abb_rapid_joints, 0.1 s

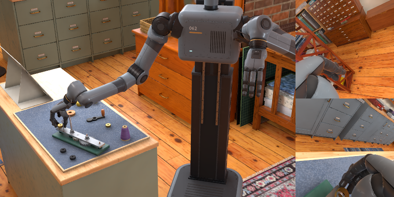R joints 2 24 26 80 -13 -77 68, 413 -668 71, 0 0 -100, -2 -100 0, 25, tips 16 27 124, 25 68 124, 6 68 124, -14 42 56. L joints 43 65 -19 129 59 -98 53, 561 216 436, 0 1 -100, -100 1 0, 96, tips 17 13 122, 29 -106 123, 6 -107 125, -18 -107 121. Torso joints 720. Base. Camera 1977 254 1094, -85 -26 -45, -27 96 -3
T_ROB_R: MoveAbsJ [2.4,24.1,25.9,79.7,-13.1,-76.6,67.7], vmax, fine, tool0;
T_ROB_R: g_MoveTo 25.1;
T_ROB_R: Set_thumb [16.2,26.6,123.7];
T_ROB_R: Set_index [25.5,68.4,124.2];
T_ROB_R: Set_middle [5.6,68.1,124.4];
T_ROB_R: Set_ring [-13.5,42.4,56.4];
T_ROB_L: MoveAbsJ [42.7,64.6,-18.7,128.9,58.6,-97.8,53.4], vmax, fine, tool0;
T_ROB_L: g_MoveTo 96.0;
T_ROB_L: Set_thumb [16.9,12.7,122.0];
T_ROB_L: Set_index [29.1,-106.0,123.5];
T_ROB_L: Set_middle [5.6,-106.9,124.6];
T_ROB_L: Set_ring [-18.0,-107.0,121.0];
Set_torso [720.4];
Set_base [0.0,0.0,0.0];

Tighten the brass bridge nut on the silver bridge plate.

T_ROB_R: MoveAbsJ [1.7,24.3,25.8,80.5,-12.2,-75.7,66.1], vmax, fine, tool0;
T_ROB_R: g_MoveTo 26.0;
T_ROB_R: Set_thumb [16.2,24.6,123.7];
T_ROB_R: Set_index [25.5,67.4,124.2];
T_ROB_R: Set_middle [5.6,68.9,124.4];
T_ROB_R: Set_ring [-13.5,41.4,58.4];
T_ROB_L: MoveAbsJ [42.7,64.6,-18.6,128.9,58.6,-97.8,53.5], vmax, fine, tool0;
